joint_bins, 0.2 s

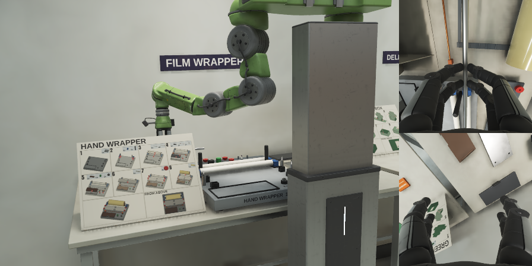R joints 35 18 69 31 105 165 14, 498 -491 314, 0 0 -100, 56 83 0, 126, tips 18 -74 147, 18 74 147, -18 74 147, -18 -74 147. L joints 34 -11 73 44 120 142 -94, 417 447 169, -11 2 -99, 99 -6 -11, 3, tips 18 9 147, 18 -11 147, -18 -10 147, -18 10 146. Torso joints 839. Base. Camera -988 717 462, 94 -29 -15, -30 -95 -4

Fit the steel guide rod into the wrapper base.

128 128 128 128 128 128 128 255 128 128 128 128 128 128 128 128 128 128 128 128 108 106 137 147 126 136 145 0 128 128 128 128 128 128 128 128 128 128 128 128 128 128 128 128
